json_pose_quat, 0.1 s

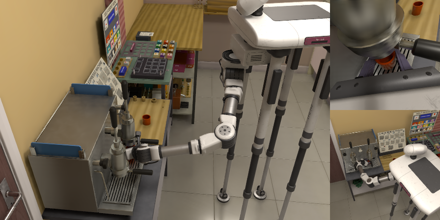R 777 128 115, 24 -81 -54, -96 -29 0, 50. Base. Camera 782 1364 1211, -12 -81 -57, -99 15 0
{"arm": {"position": [0.777, 0.128, 0.115], "rotation": [0.287, 0.704, -0.523, 0.386], "gripper": 0.050}, "base": [0.000, 0.000, 0.000]}

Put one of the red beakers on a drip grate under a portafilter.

{"arm": {"position": [0.778, 0.128, 0.115], "rotation": [0.286, 0.704, -0.523, 0.387], "gripper": 0.048}}
